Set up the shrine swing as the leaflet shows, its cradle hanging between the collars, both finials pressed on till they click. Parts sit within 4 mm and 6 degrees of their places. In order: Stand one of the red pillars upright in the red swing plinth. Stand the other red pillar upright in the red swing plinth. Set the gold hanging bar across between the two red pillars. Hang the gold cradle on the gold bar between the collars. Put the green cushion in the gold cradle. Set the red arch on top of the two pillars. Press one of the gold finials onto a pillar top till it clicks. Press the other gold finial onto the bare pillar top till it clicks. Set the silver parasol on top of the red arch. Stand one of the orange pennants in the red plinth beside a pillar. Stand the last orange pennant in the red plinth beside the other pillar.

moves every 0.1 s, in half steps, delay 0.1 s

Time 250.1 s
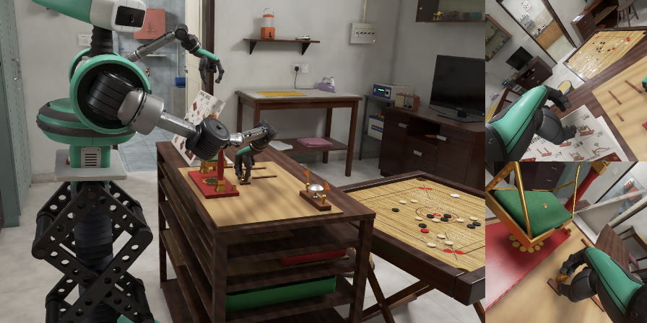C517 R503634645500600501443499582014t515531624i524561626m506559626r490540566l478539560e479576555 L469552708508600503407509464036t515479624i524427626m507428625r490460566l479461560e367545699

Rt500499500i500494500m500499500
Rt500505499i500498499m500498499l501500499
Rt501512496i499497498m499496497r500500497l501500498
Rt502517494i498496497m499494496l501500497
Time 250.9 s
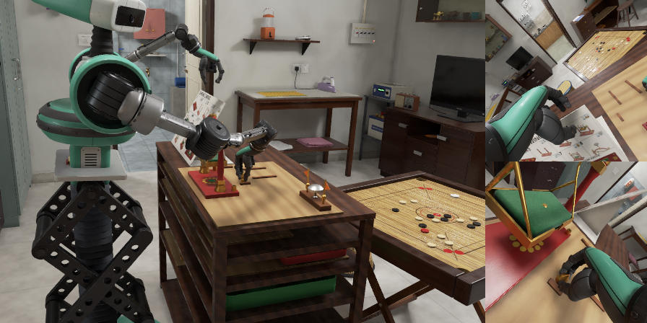C517 R503634645500600501443499582009t515534624i524558625m506557625r490540562l479539556e479576555 L469552708508600503407508464036t515479624i524427626m507428625r490460566l479461560e367545699

Rt501512497r500500497l500500498
R498498500t501513496l500500498
R498494500i498493498m500493497r500501497l500501498
R500486498t501514496l500501498
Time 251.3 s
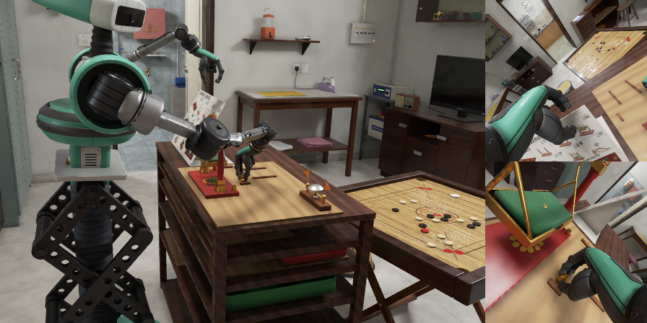C517 R503634645500600501443499582009t515534624i524558625m506557625r490540559l479539553e479577555 L469552708508600503407508464036t515479624i524427626m507428625r490460566l479461560e367545699

R502478498i498492497m499492497
R500474500r499501499l500501499
R500474500t501514495l500501499
R500478500
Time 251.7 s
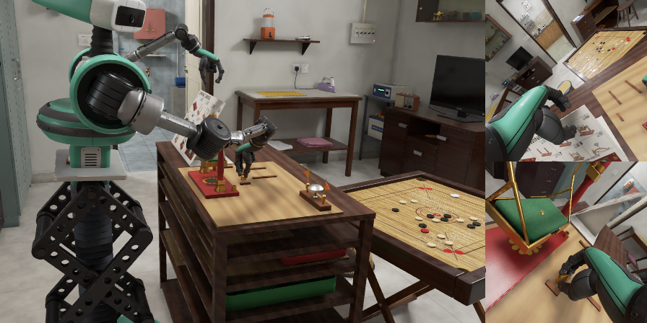C517 R503629645500600501443499582009t515533624i524558625m506556625r490541557l478541552e480575554 L469552708508600503407509464036t515479624i524427626m507428625r490460566l479461560e367545699

R500484500t501515495r500501499l500501499
R500490500m500492496
Rr500501499
Ri498491497
